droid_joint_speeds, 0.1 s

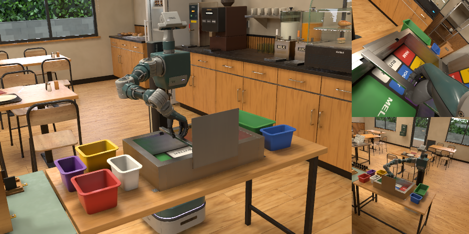R joints 79 52 -75 56 116 -90 -88, 588 -330 148, 0 -3 -100, -2 100 -3, 17, tips 16 33 123, 20 66 125, 4 65 125, -12 63 123, -28 62 109. Torso joints 640. Base. Camera 1933 -1220 756, -79 53 -31, 56 83 -4

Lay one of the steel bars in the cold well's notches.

[-0.08, 0.07, 0.04, 0.13, -0.04, 0.17, -0.10, 0.97, 0.000, 0.000, 0.000, 0.000, 0.000, 0.000, 0.000, 0.000, 0.000, 0.000, 0.000, 0.000, 0.000, 0.000, 0.000, 0.000, 0.000, 0.000, 0.00]
